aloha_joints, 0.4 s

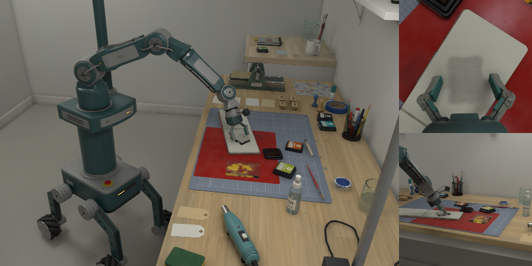R joints -24 59 72 136 -30 75, 696 231 26, 52 -15 -84, -27 -96 0, 70. Base. Camera 1340 -993 798, -51 72 -48, 81 59 2
[-0.426, 1.034, 1.250, 2.377, -0.529, 1.304, 1.00, 0.000, 0.000, 0.000]

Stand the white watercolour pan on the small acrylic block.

[-0.385, 0.958, 1.274, 2.445, -0.552, 1.201, 1.00, 0.000, 0.000, 0.000]
